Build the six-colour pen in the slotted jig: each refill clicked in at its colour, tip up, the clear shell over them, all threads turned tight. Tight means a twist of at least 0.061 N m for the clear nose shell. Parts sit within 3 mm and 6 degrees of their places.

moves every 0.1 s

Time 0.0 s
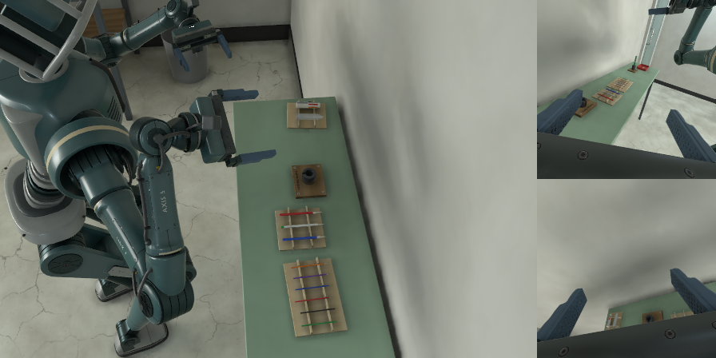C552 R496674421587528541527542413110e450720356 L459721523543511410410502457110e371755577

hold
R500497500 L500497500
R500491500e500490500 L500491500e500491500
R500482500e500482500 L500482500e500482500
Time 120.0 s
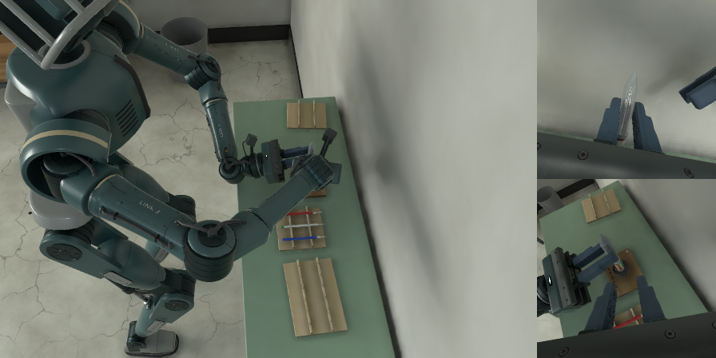C552 R529747455512574566598500483028e473692363 L527754473597476507508500400017e452739534

L500506500
L500505500
L500505500
L500505500
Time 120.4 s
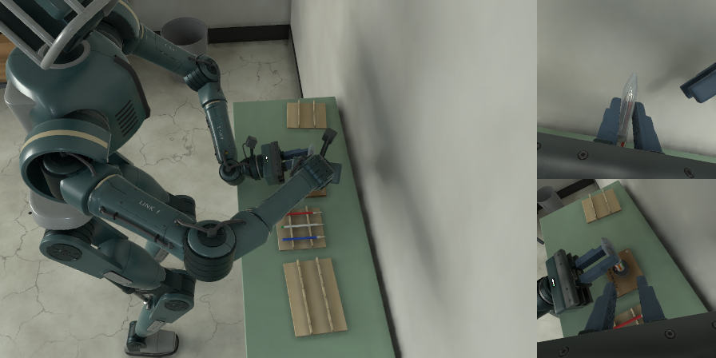C552 R529747455512574566598500483028e473692363 L527756473597475507508500400017e451740534

hold
hold
L501501500500500500500
hold
hold
L500501500
L500500500
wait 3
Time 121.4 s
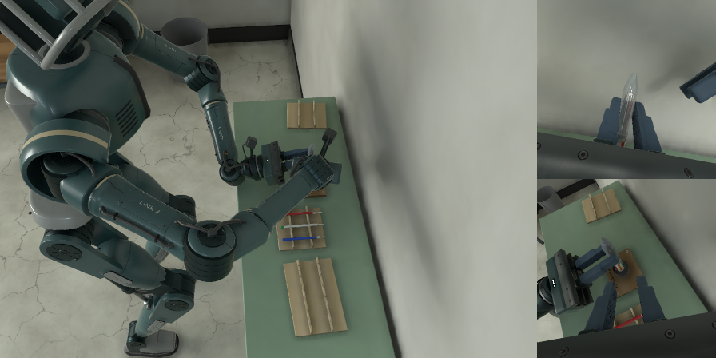C552 R529747455512574566598500483028e473692363 L527756473597475507508500400017e451740533

R495495488 L500500500500500500519
R490491476 L500501500500500501500
R486488465 L500503500499500508500
R483489460 L500504500499500516500
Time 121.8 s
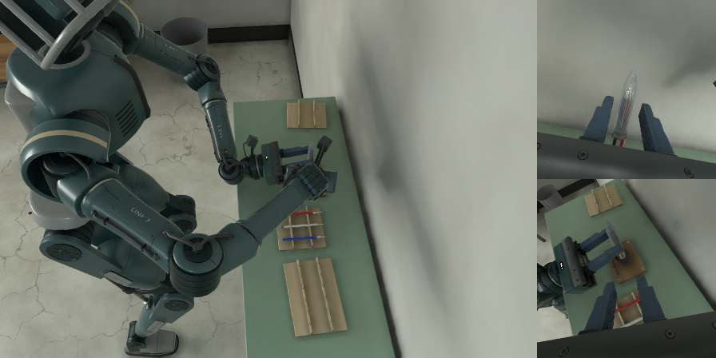C552 R525744446512574566598500483028e468691356 L528756472598479508508500400035e451740534

R481490458 L500503501498500519500
R482492460 L500501500498500520500
R485494467 L500500500498500519500
R489496475500500501500 L500500500499500519500
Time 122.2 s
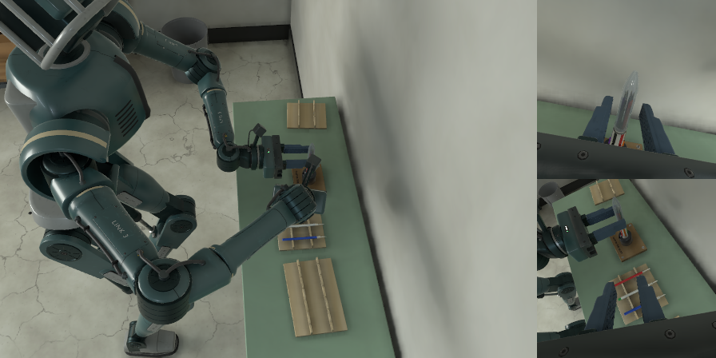C552 R518740428512574566598499482028e456690343 L527757473599510507508500400036e451738539

R492497483 L500501500499500519500
R495498489 L500501500498500520500e508490504
R498499494 L500501500498500520500
L500500500499500519500
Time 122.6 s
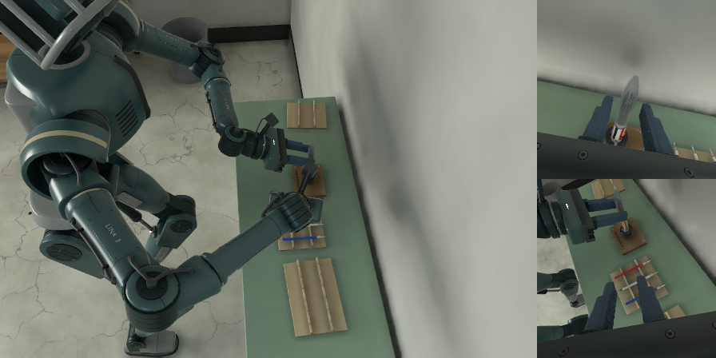C552 R516739424512574566598500482028e452690340 L527757472592538507507500400036e454734540

L499500500499500519500
L499500500498500519500
L499500500498500520500
L499501500498500520500
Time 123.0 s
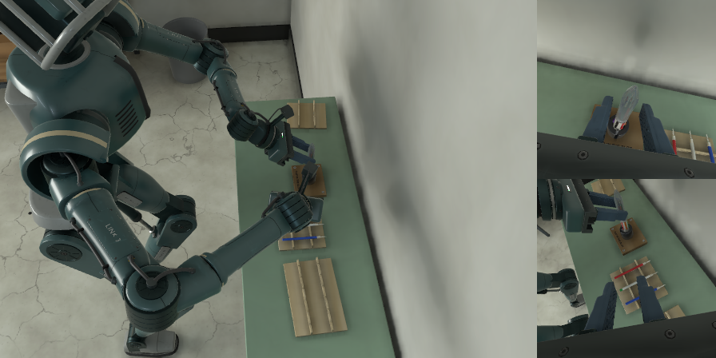C552 R516739424512574566598500482028e452689340 L527757472578562505507500400036e457731540

L499501500499500519500
L499500500499499519500
L499500499498499520500
L499500500498500520500
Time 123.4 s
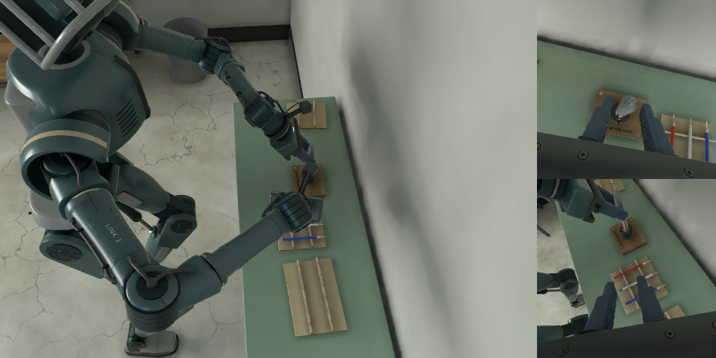C552 R516739424512574566598500482028e452689340 L526757472558581504508500400036e461727536

L499500500498500519500
L499499500498500519500
L498500500499500519500
L498500500499500519500
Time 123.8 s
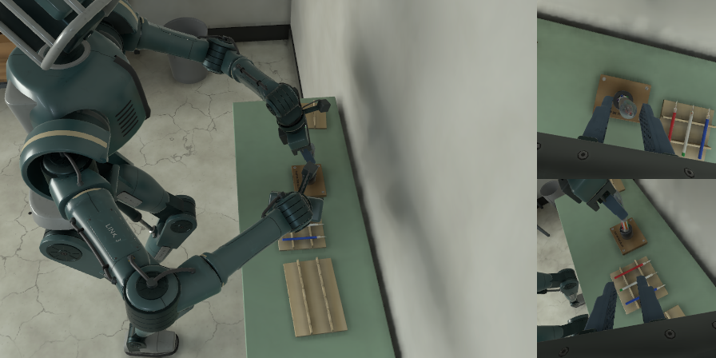C552 R516739424512574566598500482028e452689340 L526757472537593502508500400036e465723532

L498500499499500519500
L499499500498500519500
L499499500498500519500
L499499500499500518500
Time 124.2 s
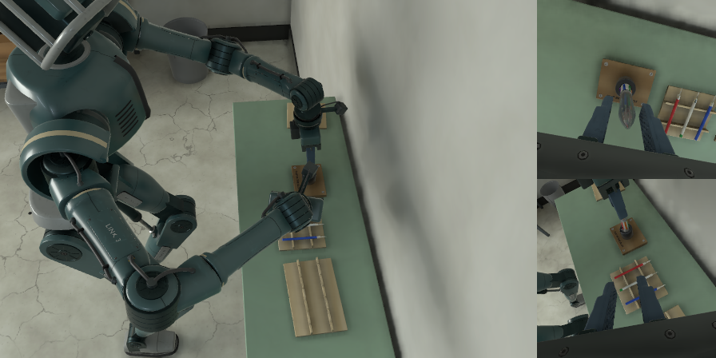C552 R516739424512574566598500482028e452689340 L525757472510600500508499400036e468718525

L499499499499500512500
hold
hold
hold
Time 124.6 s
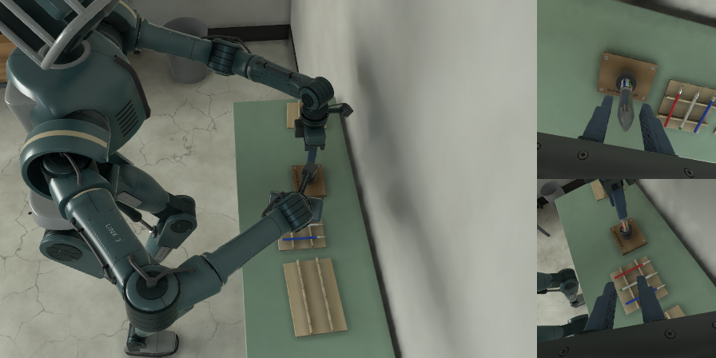C552 R516739424512574566598500482028e452689340 L525756472499600499508499400036e470715521

L502500502501500498500
L504499503
L504499502500500498500
hold
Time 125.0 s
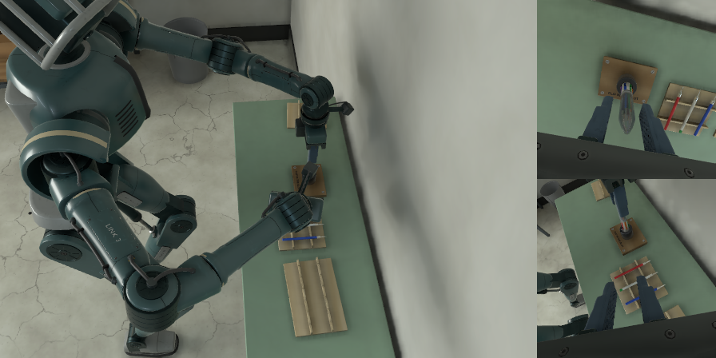C552 R516739424512574566598500482028e452689340 L526756473501600499508499400036e470715521

hold
hold
L499500500500478501500
L499500500500457501500
L500500500500447500500
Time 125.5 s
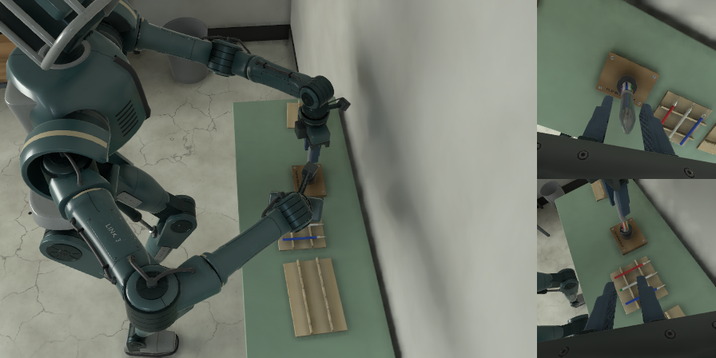C552 R516739424512574566598500482028e452689340 L526756473501600499528499404036e469716521

L500500500501447500500
L500500500501447501500
L500500500500446500500
L500500500500446500500
